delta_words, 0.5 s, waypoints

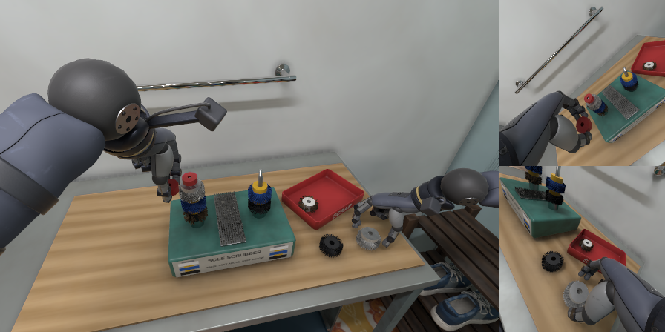R 308 527 434, -17 97 -15, -64 0 77, 63, tips 15 8 125, 24 85 126, 6 86 125, -10 42 60, -22 40 54. L -133 293 336, 0 100 0, 9 0 -100, 24, tips 14 -26 124, 23 -65 125, 6 -66 124, -10 -43 56, -22 -42 51. Base. Camera 576, 0 60 80, 100 0 0

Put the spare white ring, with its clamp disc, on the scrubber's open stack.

R down 6 tipnear 8 tipleft 10 open 2t500499500i500501500m500501500r500498505l500499505 L right 0 close 15t501487497i499507498m500506497r500500500l500500500 B500500500
